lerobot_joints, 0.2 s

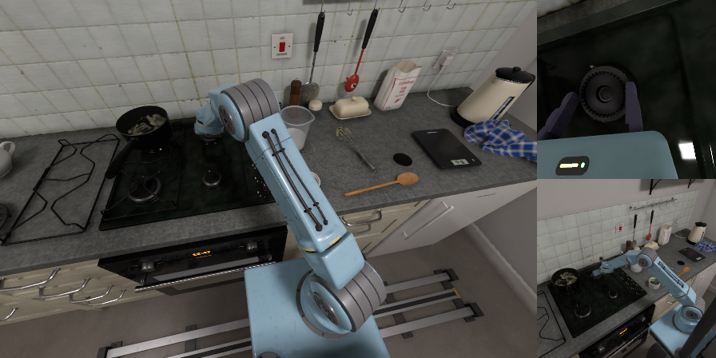R joints -25 50 -1 82 -65 24 -107, 734 251 36, 66 -3 -75, -4 -100 0, 72. Torso joints 529. Base. Camera 13 171 597, 60 -11 -79, -19 -98 0
{"j1.pos": -25.4, "j2.pos": 49.5, "j3.pos": -0.5, "j4.pos": 81.5, "j5.pos": -65.4, "j6.pos": 23.6, "j7.pos": -107.0, "grip.pos": 100, "t1.pos": 529.0, "forward.pos": 0.0, "left.pos": 0.0, "turn_left.pos": 0.0}

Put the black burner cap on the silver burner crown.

{"j1.pos": -25.3, "j2.pos": 47.8, "j3.pos": 0.0, "j4.pos": 82.7, "j5.pos": -65.1, "j6.pos": 24.3, "j7.pos": -107.8, "grip.pos": 100, "t1.pos": 529.0, "forward.pos": 0.0, "left.pos": 0.2, "turn_left.pos": 0.0}
